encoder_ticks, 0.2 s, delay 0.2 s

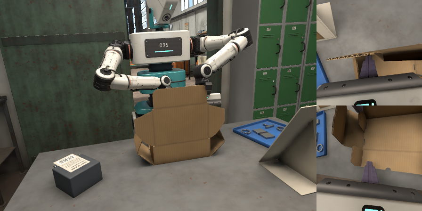R joints 69 19 -107 123 -145 75 -59, 334 27 38, 34 26 -90, -6 -95 -30, 0. L joints 96 20 -116 92 -100 60 -105, 525 65 89, 26 -5 -97, -4 -100 4, 0. Torso joints 393. Base. Camera 1277 -293 460, -94 20 -28, 23 97 -6
2834,2263,827,3445,399,2902,1378,0,3135,2273,734,3095,908,2725,851,0,393,0,0,2048

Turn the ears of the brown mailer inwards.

2849,2107,897,3354,603,2994,1356,0,3122,2271,727,3087,911,2721,846,5,392,0,0,2048
